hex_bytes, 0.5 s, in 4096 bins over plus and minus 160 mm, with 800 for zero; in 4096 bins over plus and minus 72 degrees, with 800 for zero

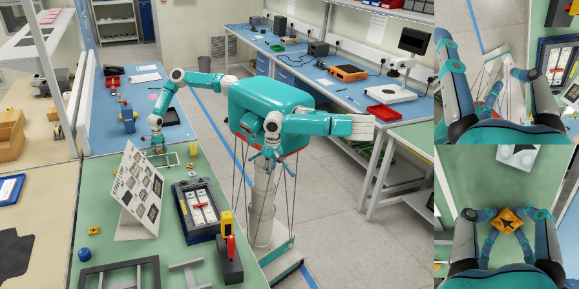R -382 1058 1636, 0 100 0, 45 0 89, 48, tips 0 -31 123, 31 0 123, 0 30 123, -30 0 123. L 195 761 1024, 1 100 1, -57 1 -82, 22, tips 0 18 123, 95 0 110, 0 -18 124, -96 0 108. Base. Camera 1071, -1 53 85, 100 3 0

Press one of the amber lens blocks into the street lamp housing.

800800800800800800BB980084F7F57B38007F68007C17F58538007FB800800800800800800D29800800800800800800800800800800800800800800800
